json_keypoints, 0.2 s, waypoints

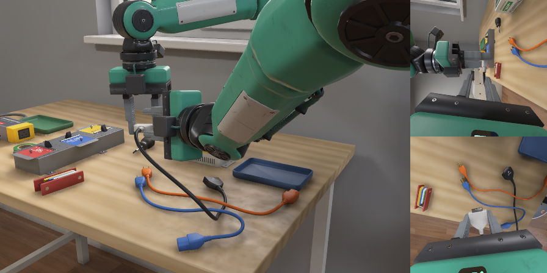R 649 -416 162, -3 0 -100, -98 17 3, 39. L 629 -342 193, 59 -79 -17, -1 21 -98, 30. Camera 572 367 392, -6 -95 -30, -100 6 0
{"right": {"points": [652.4, -416.8, 281.7, 677.5, -421.5, 160.8, 619.6, -411.4, 162.7]}, "left": {"points": [557.9, -247.8, 213.3, 629.0, -337.0, 168.4, 629.2, -347.3, 217.1]}}

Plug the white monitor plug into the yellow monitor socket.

{"right": {"points": [610.5, -472.6, 235.7, 614.9, -477.9, 115.5, 595.5, -472.7, 116.2]}, "left": {"points": [526.2, -205.8, 253.7, 597.0, -295.2, 208.7, 597.4, -305.5, 257.4]}}
